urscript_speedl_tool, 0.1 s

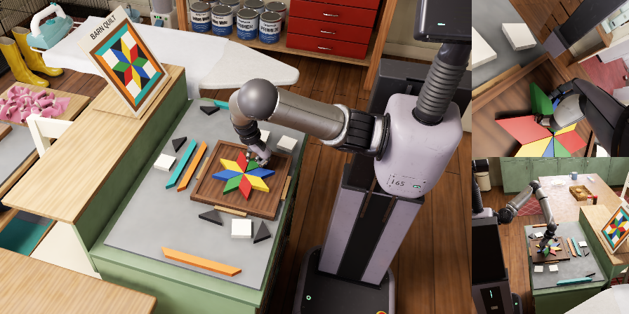R 65 947 901, -27 96 10, 92 28 -26, 22, tips 13 16 104, 13 61 106, 6 38 53, -8 36 47. Base. Camera 1846, 0 71 70, 100 0 0

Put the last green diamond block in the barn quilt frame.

speedl(in_tool([-0.002, 0.002, 0.003, 0.00, 0.00, 0.00]), a=5)
rq_move(233)
set_thumb([-0.005, -0.060, 0.010])
set_index([-0.008, 0.060, 0.013])
set_middle([0.000, 0.000, 0.000])
set_ring([0.000, 0.000, 0.000])
set_base([0.000, 0.000, 0.00])
